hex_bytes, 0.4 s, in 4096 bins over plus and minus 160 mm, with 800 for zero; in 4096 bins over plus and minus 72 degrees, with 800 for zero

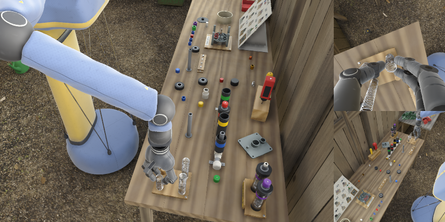R -25 930 586, -2 100 1, -80 -2 59, 18, tips 0 -20 176, 15 20 178, -15 22 177. Base. Camera 1019, 0 70 71, 100 0 0

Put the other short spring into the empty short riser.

7BD8095058037FE7F2F9C8008008008007EF7FD800800800800800800
